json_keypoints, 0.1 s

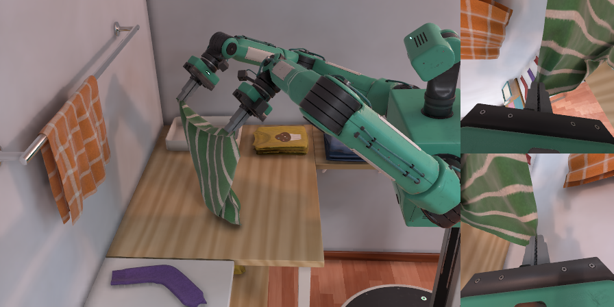R 771 -154 1173, 60 52 -61, 48 38 79, 2. L 604 51 1172, 63 48 -61, -47 -39 -79, 2. Base. Camera 459 1233 1807, 11 -85 -51, -99 -9 -6
{"right": {"points": [699.3, -216.3, 1246.6, 765.8, -158.6, 1164.3, 776.5, -150.1, 1181.9]}, "left": {"points": [528.0, -6.9, 1245.0, 598.5, 46.6, 1163.3, 609.0, 55.2, 1180.9]}, "base": [0.0, 0.0, 0.000]}

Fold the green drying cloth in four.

{"right": {"points": [699.9, -212.9, 1268.1, 775.6, -151.0, 1197.9, 784.0, -144.4, 1215.7]}, "left": {"points": [529.7, -5.9, 1266.1, 606.3, 56.0, 1196.7, 614.7, 62.8, 1215.4]}}
